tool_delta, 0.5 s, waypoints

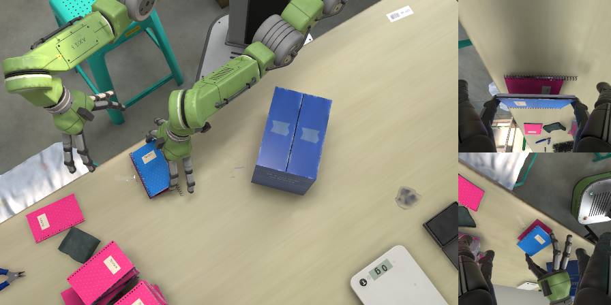R -275 999 369, 32 94 -12, 37 -1 93, 126, tips 18 -99 131, 18 104 128, -18 80 144, -18 -80 144. L -132 1099 342, -27 95 -14, 45 0 -89, 126, tips 18 99 131, 18 -104 128, -18 -67 148, -18 72 146. Camera 1148, 2 95 31, 100 -2 0

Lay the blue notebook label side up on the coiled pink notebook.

R500500500500500500499t500500500i500502498m500500500r500501500 L513500534t500500501i500500500m500513503r500488504
